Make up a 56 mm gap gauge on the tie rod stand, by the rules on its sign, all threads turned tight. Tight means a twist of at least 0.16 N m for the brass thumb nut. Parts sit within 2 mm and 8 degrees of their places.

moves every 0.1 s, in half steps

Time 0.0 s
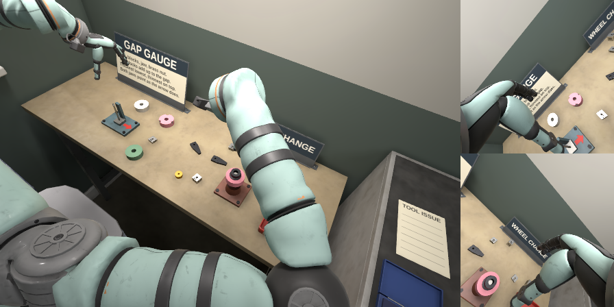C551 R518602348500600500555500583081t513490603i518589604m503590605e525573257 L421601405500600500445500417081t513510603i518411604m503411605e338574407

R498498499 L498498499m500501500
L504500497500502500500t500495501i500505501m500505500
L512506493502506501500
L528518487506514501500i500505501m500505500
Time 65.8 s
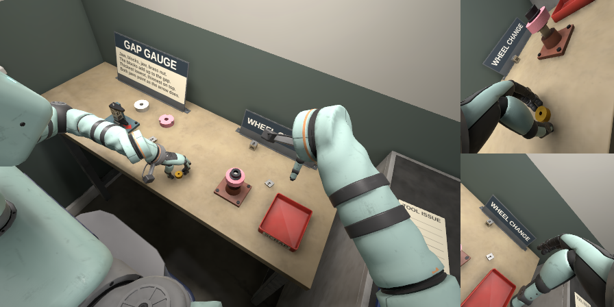C551 R548602329500600500556500583081t513490603i518589604m503590605e555573239 L469668360500600500412500452028t513481605i518440605m503441605e381629381

Lt500496500i500502500m500501500
Lt501491498i500505499m500502499
Lt501487496i500508497m500503498
Lt501484495i500511497m500506498
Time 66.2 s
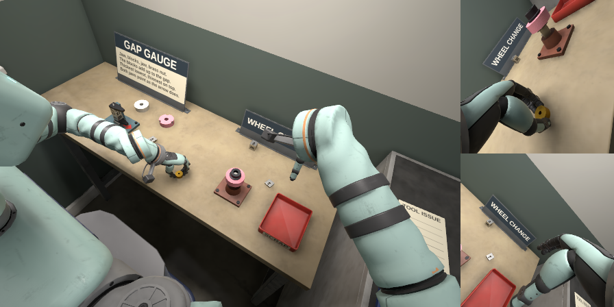C551 R548602329500600500556500583081t513490603i518589604m503590605e555573239 L469668360500600500412500452018t513475604i518444605m503444605e381629381

Lt501491497i500508498m500503499
Lm500503499
hold
Li499507498
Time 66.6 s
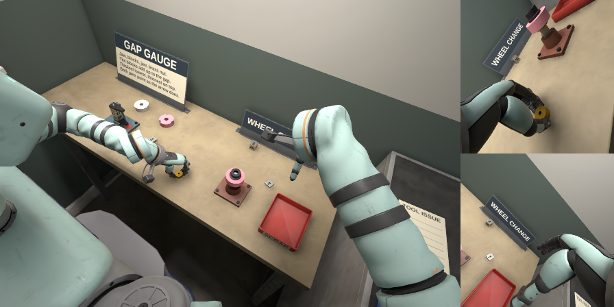C551 R548602329500600500556500583081t513490603i518589604m503590605e555573239 L469668360500600500412500452018t513475604i518444605m503444605e381629381

hold
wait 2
L497496501
hold
hold
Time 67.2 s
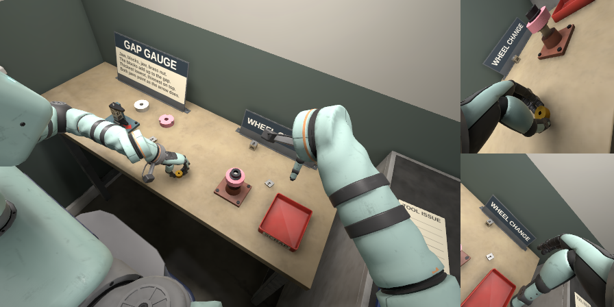C551 R548602329500600500556500583081t513490603i518589604m503590605e555573239 L469667361500600500412500452018t513475604i518444605m503445605e380629381

hold
L496486500
L491472505500498500500
L474466523500488500500
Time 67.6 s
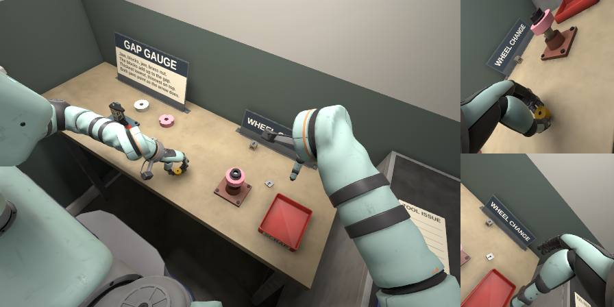C551 R548602329500600500556500583081t513490603i518589604m503590605e555573239 L467664362500600500413500450018t513475604i518444605m503445605e380628382

L451466541500476500500
L436466554502466501500t501490498i499508498
L428464561502464501500t501488497i499509498m501504499
L428464563500464500500t501487496i499510497
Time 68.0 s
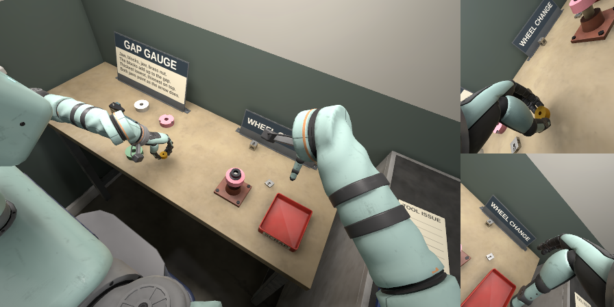C551 R548602329500600500556500583081t513490603i518589604m503590605e555573239 L454657374500600500428500430018t513475604i517444605m503445605e368621384

L428466563500462500500t501486496
L427466565502462501500i500510497
L428464563502462501500
L428464563502462501500
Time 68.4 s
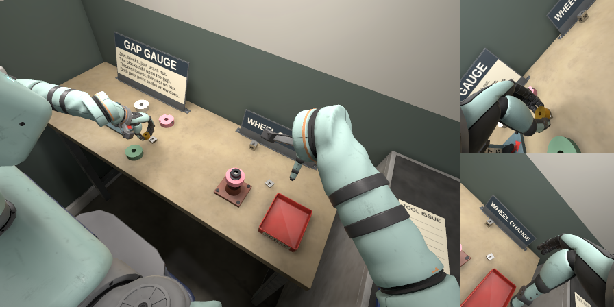C551 R548602329500600500556500583081t513490603i518589604m503590605e555573239 L438649388500600500451500413018t512475604i518445605m504445605e354610383

L428464563499462502500
L428466563499464502500
L428466563502464501500
L428468563502462501500
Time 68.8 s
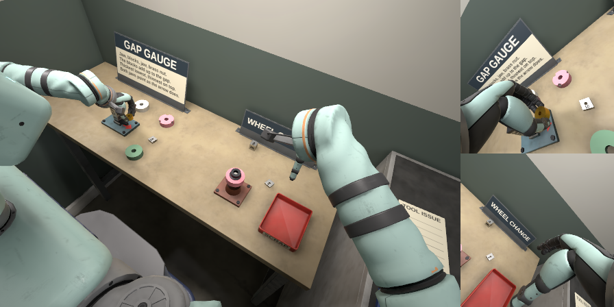C551 R548602329500600500556500583081t513490603i518589604m503590605e555573239 L422643403500600500478500402018t512475604i518445605m504445605e342597379

L428472563502462501500
L432480558502466501500t502486496m500505498
L440488551502470501500t502488496i499508497
L455494538502478501500t502486496i499510497
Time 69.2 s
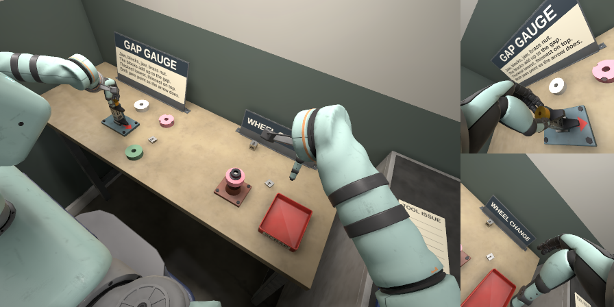C551 R548602329500600500556500583081t513490603i518589604m503590605e555573239 L408639415500600500503500400018t513475604i518445605m504445605e336588375

L472496522500488500500
L487496509500494500500t502489497i500508498m500504499
Lt501491498i500506499m500503499
L499498497
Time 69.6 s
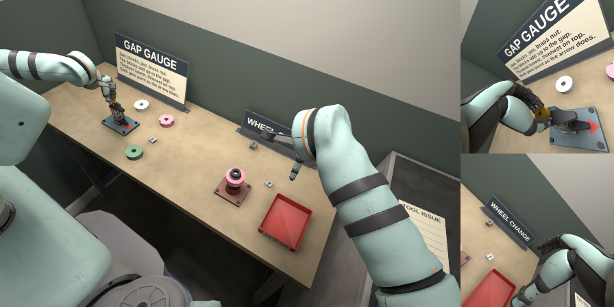C551 R548602329500600500556500583081t513490603i518589604m503590605e555573239 L405639418500600500507500400018t513475604i518445605m504445605e335586374

hold
L499498497
L500502496
L501508494
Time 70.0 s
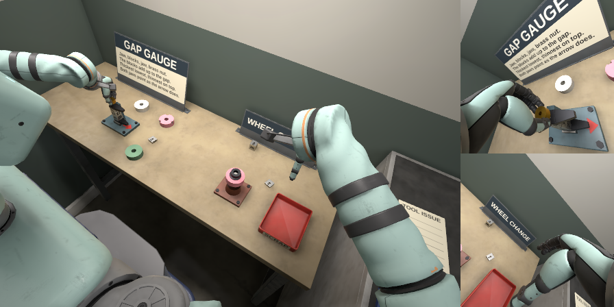C551 R548602329500600500556500583081t513490603i518589604m503590605e555573239 L405640417499600500507500400018t513475604i518445605m504445605e335587374

L500510496
L499508497500508500500
L497504496500544500500
L496500494500584500500t501491497i499508497m500505498
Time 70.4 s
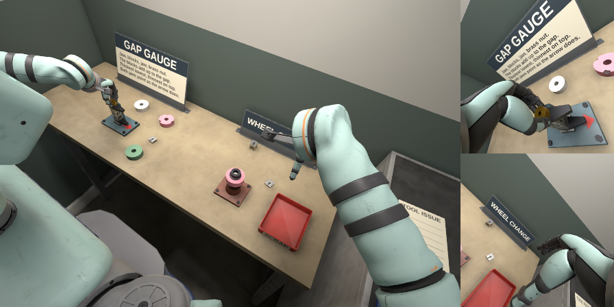C551 R548602329500600500556500583081t513490603i518589604m503590605e555573239 L405642417499600500484500401017t514474604i518444605m503444605e332585372

L496498494498600499500t501490496i499509497
L495498496498600499500t501488496i499511496m500506498
L495498497500596500500t500489497
L496498498500592500500t500490497i500512497m501507498
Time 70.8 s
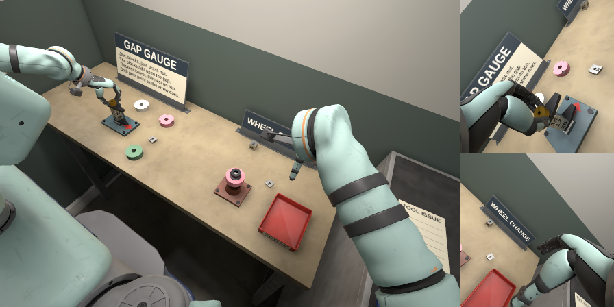C551 R548602329500600500556500583081t513490603i518589604m503590605e555573239 L405642417498600500421498439017t514473604i517444605m503444605e328575365

L496498500500592500500
L496496500499600497500
L496496500499606497500
L497498501498606499500
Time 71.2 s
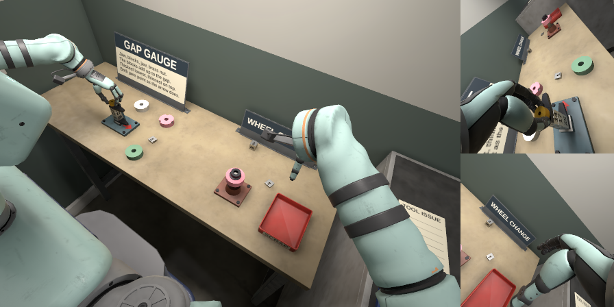C551 R548602329500600500556500583081t513490603i518589604m503590605e555573239 L404642417500600500401500510017t514473604i518444605m504444605e330586369

L498496499500586500500
L498494499502546501500
L499492497t499491497i499508497m500505498
L497492496t499489497i499509497
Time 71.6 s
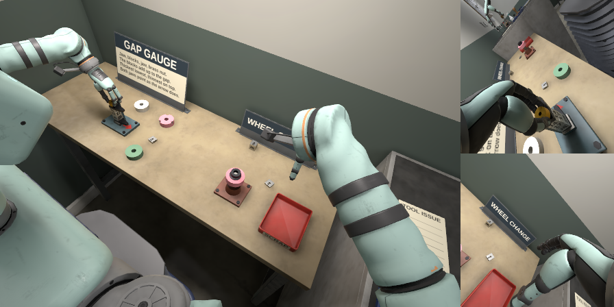C551 R548602329500600500556500583081t513490603i518589604m503590605e555573239 L404642418500600501408500540017t514474604i518445605m503445605e336594375

L496494498500498500500t499488496i499510497m500506498
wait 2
Lt500493498i500505498m500503498
Lt500499500i500501500m500501500
L490494502t500501500i500499500m500499500
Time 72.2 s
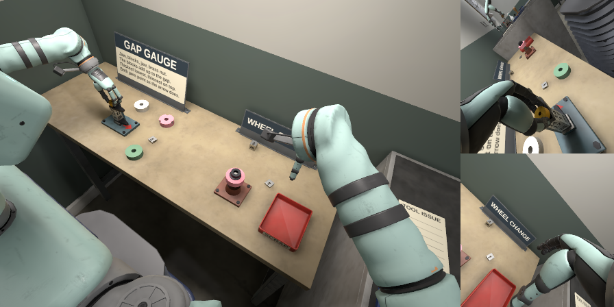C551 R548602329500600500556500583081t513490603i518589604m503590605e555573239 L404642418500600500408500540018t513474604i518444605m503444605e336594375

L479492503t500502500i500499500m500499500
L470494492t500503500i500500499m500499499
L464498483t500504500i499502499m501502498
L459498485t500509500i499497499m501501498e481476484
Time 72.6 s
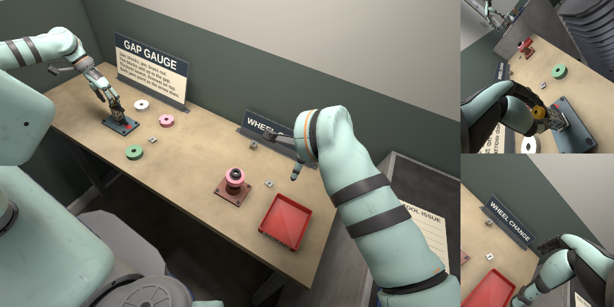C551 R549602329500600500556500583081t513490603i518589604m503590605e555573239 L400642416500600501408500539029t513477604i518440605m502430607e333592372

L457498493t500514501i499489500m502500498e486476487
L462498510t500518500i500484500m501496497
L469500523t500517500i500485500m500491498
L483502532m499490499
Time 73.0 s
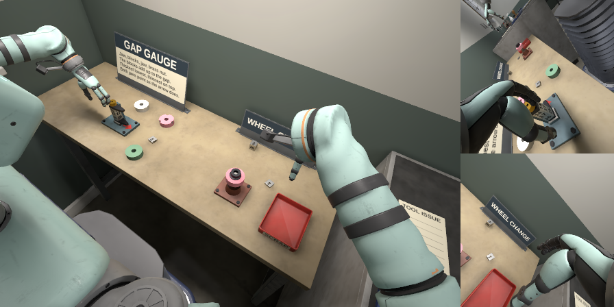C551 R547602329500600500556500583081t513490603i518589604m503590605e555573239 L392641418500600500408500540057t513494604i518426605m505424604e331589370

L497500539i500496500m499493499
L513498537m498494500
L524500529m498494500
L529498514m497498501
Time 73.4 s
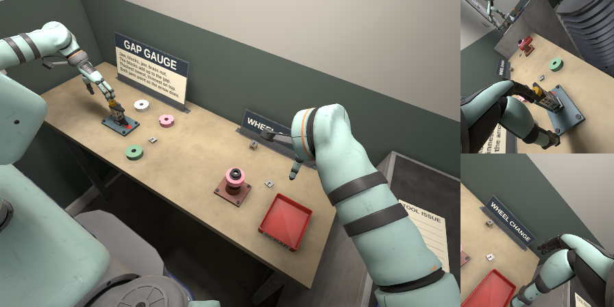C551 R548602330500600500556500583081t513490603i518589604m503590605e555573239 L394642426500600500408500540067t513500604i518424606m505417604e337594375

L531496500m499503501
L527496486i500495499m499505501
L518496476i501492499
L510496465i502491499m500502500
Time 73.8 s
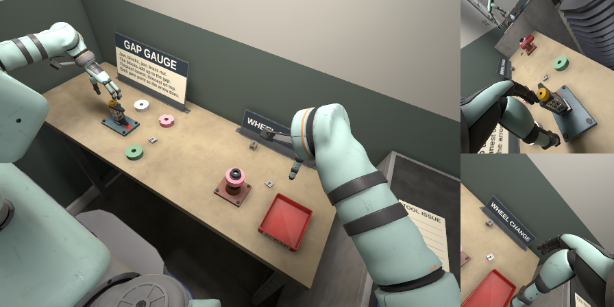C551 R548602330500600500556500583081t513490603i518589604m503590605e555573239 L399642425500600500408500539064t513500604i515426605m503421605e338595376

L498496457i502491499
L485496457i503497500
L477496465i503501500
L475498479i501503500
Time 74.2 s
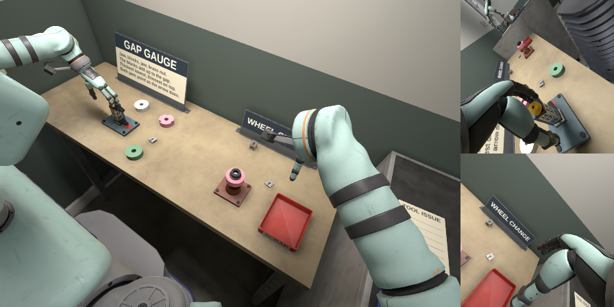C551 R548602329500600500556500583081t513490603i518589604m503590605e555573238 L397642417500600501408500539070t513500604i518417605m502417605e332590372

L472500493i500504500m502505500
L473500505i499503501m501506501
L476498517m500508501
L486498529m499508501
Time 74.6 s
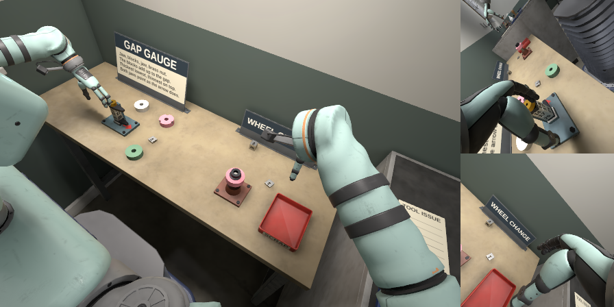C551 R548602329500600500556500583081t513490603i518589604m503590605e555573239 L392642418500600500408500540068t513500604i518421605m506419605e331589370

L497498539m498507500
L512500539m497504500
L524500529m498499500
L529496514m499497500
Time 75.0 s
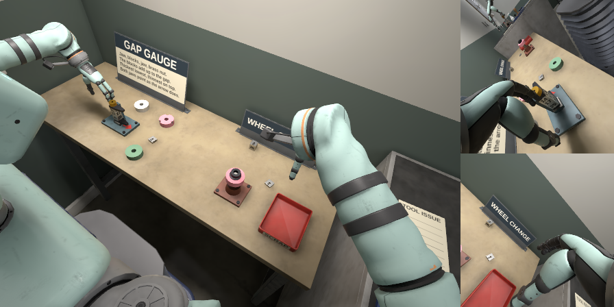C551 R548602330500600500556500583081t513490603i518589604m503590605e555573239 L394642426500600500408500540063t513500604i518424606m504425605e337594375

L529494499m500496500
L527494486i500495499
L521496475i501492499
L508496464i502491499
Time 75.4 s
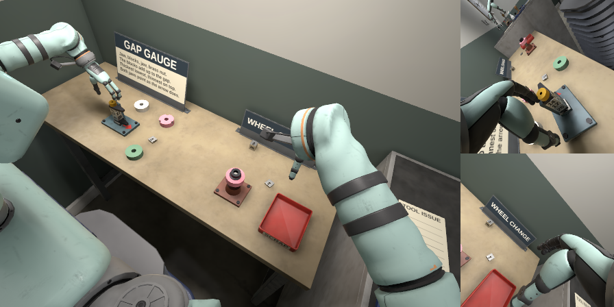C551 R548602330500600500556500583081t513490603i518589604m503590605e555573239 L399642425500600500408500539064t513500604i515426606m504422605e338595376

L498496459i502491499
L485496457i503497499
L477496465i502501500
L472498480i501503500
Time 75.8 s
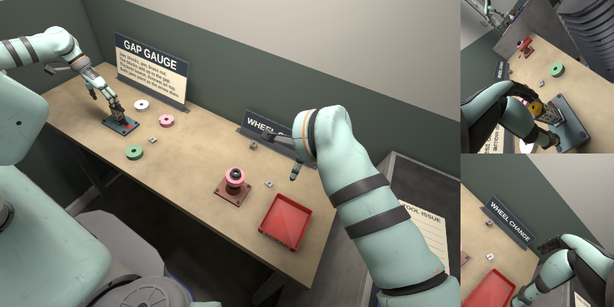C551 R548602329500600500556500583081t513490603i518589604m503590605e555573239 L397642417500600501408499539070t513500604i518417604m503418605e332591372

L470498492i500504501m501504500
L473500505m500505500
L478498518m499506500
L486498529m498507500
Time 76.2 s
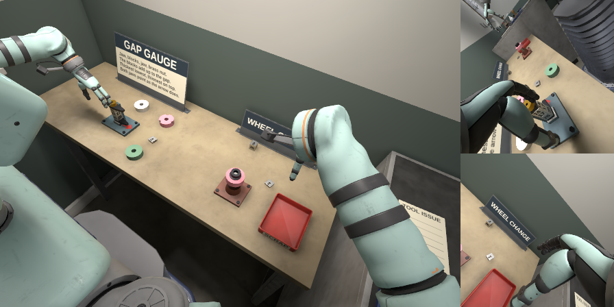C551 R548602329500600500556500583081t513490603i518589604m503590605e555573239 L392642418500600500408500540068t513500604i518421605m506418605e331590370

L497498539m498507500
L513498537m497503500
L526498530m498500500
L529496514m499497500
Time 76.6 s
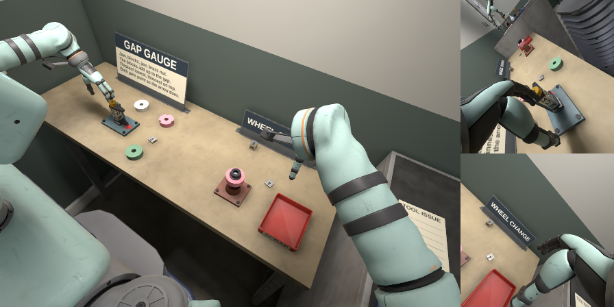C551 R548602330500600500556500583081t513490603i518589604m503590605e555573239 L394642426500600500408500540063t513500604i518424606m504425605e337595375

L529496499
L525496485i499495499
L519496474i500492499
L510496465i502491499
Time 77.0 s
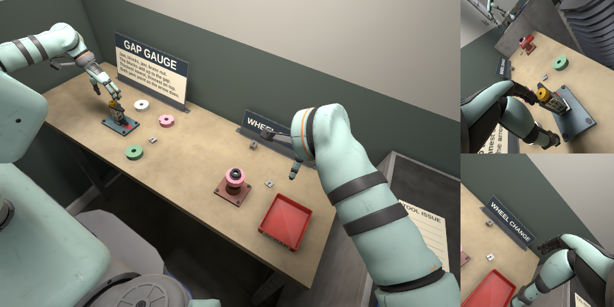C551 R548602330500600500556500583081t513490603i518589604m503590605e555573239 L399642425500600500408500539063t513500604i514426606m503422605e338596376

L501496461i504491499e480482486
L494494471
L495496487i502501500
Li500503500
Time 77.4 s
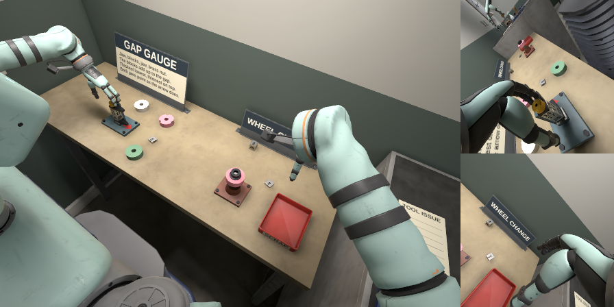C551 R548602329500600500556500583081t513490603i518589604m503590605e555573239 L399642419500600501408499539068t513500604i518418605m503421605e335593374

hold
L497498496m501501500
L489498486i499502501
L478498476
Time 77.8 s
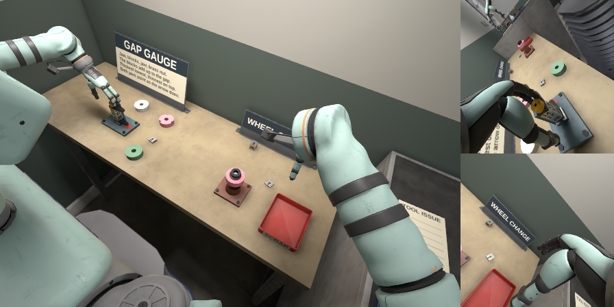C551 R548602329500600500556500583081t513490603i518589604m503590605e555573239 L398642419500600500408500539068t513500604i518420605m503419605e334592373

L473498478
L469496490m502505500
L471498504m501507500
L476498517m500508500
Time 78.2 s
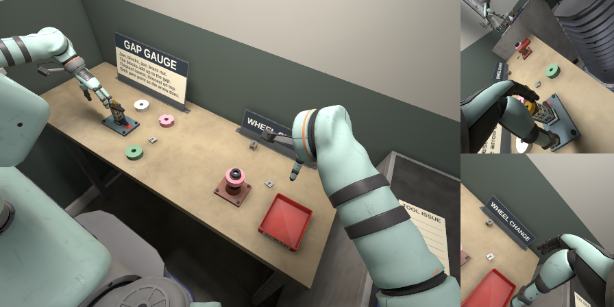C551 R548602329500600500556500583081t513490603i518589604m503590605e555573239 L393642417500600501408500540068t513500604i517422606m505417605e331589370

L487498532m499508500
L499498539
L512498535m498502501
L523498526m499498500
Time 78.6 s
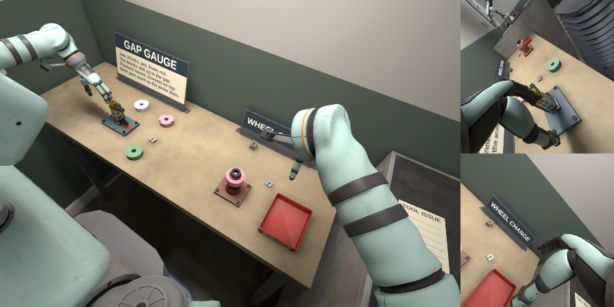C551 R548602329500600500556500583081t513490603i518589604m503590605e555573239 L392643424500600500408500540064t513500604i517422606m504425605e335593374

L529496514m499497500
L530496501i500497499m499496500
L527496486
L518496476500500500500i501493499
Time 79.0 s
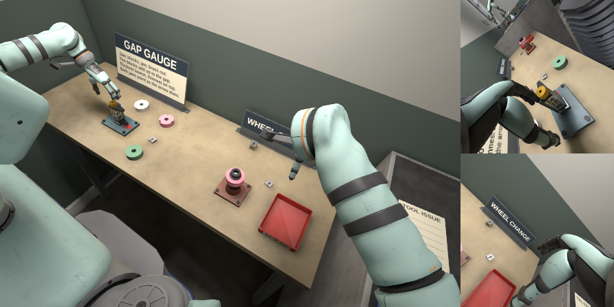C551 R548602329500600500556500583081t513490603i518589604m503590605e555573239 L398643426500600500408500539063t513500604i516427606m503422605e338596377

L508496466i502491499
L498496459i503492499
L485496457
L477496465i503501500
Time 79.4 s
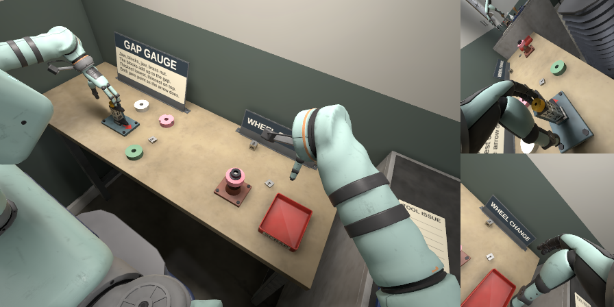C551 R548602329500600500556500583081t513490603i518589604m503590605e555573239 L398642419500600500408500539069t513500604i517417605m502419605e334593373

L473498478i501503501
L472498493i500504501m502505500
L474498508m501506500
L475498515m500507500
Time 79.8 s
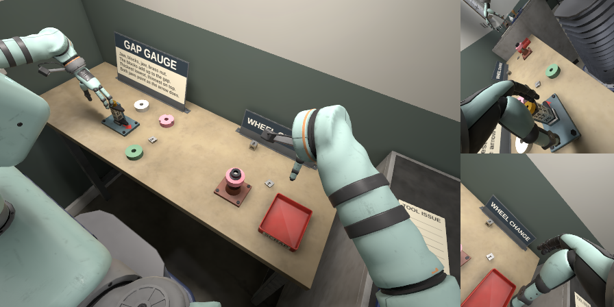C551 R548602329500600500556500583081t513490603i518589604m503590605e555573239 L393642417500600500408500540069t513500604i518421605m505416605e331590370

L486498511m499509500
L493498505m498509500
Lm498506500
Lm498501500
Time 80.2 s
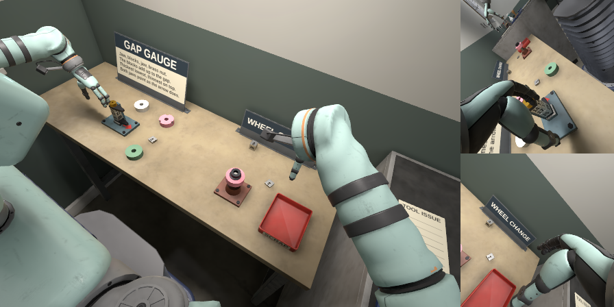C551 R548602329500600500556500583081t513490603i518589604m503590605e555573239 L391643419500600500408500540064t513500604i518421605m505425605e331590371

Lm499497500
Lm498496500
L499496511m499495500
L496496536
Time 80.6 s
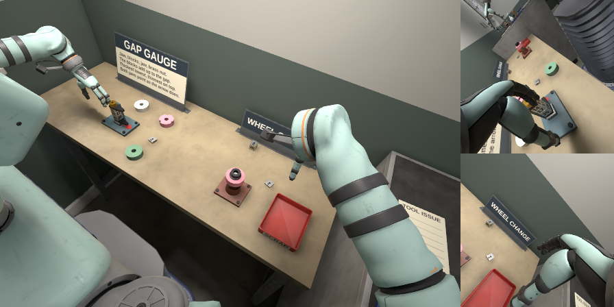C551 R548602329500600500556500583081t513490603i518589604m503590605e555573239 L391642419500600500408500540065t513500604i518421605m504424605e331591371

L508498548m498495501
L532498540m500499500
L545498517
L544496492
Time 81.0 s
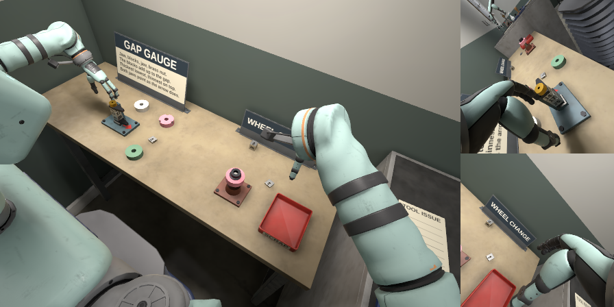C551 R548602330500600500556500583081t513490603i518589604m503590605e555573239 L396643428500600499408500540066t513500604i518421605m503421605e339597377

L539496465t500493500i500505500m500505500
L535496441t500488500i500511500m500510500
L524498445501482498500t500487500i500511500m500512500e468476478
L509498471501450498500t500488500i500511500m500512500
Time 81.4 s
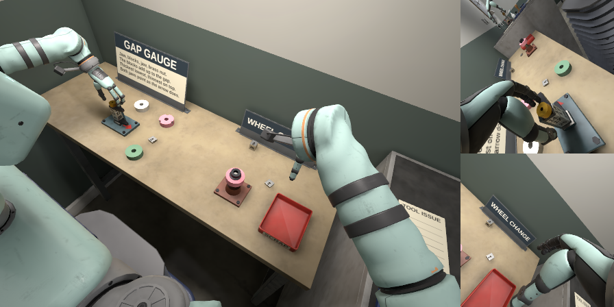C551 R548602329500600500556500583081t513490603i518589604m503590605e555573239 L404643419500600501406499534048t513490604i518430606m503429605e335594374

L503498490498428499500t500498500i500501500m500501500
L500498496498422499500t500491499i499506499m500502499
L499498497501422498500t499499500i500504500m500504500
L499496497503422499500t499497500i500505500m500505500
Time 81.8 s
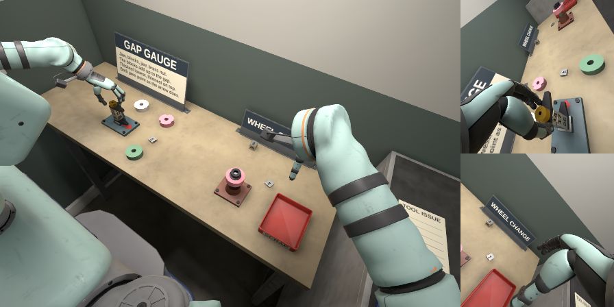C551 R548602329500600500556500583081t513490603i518589604m503590605e555573239 L404643418499600500402499478035t513483604i518437605m503434605e329582367

L502496496501440498500m500504500
L502494496499472497500t500494499i500504499m500501500
Lt501484497i500510498m500504499
L498498499t500501500i500499500m500501500
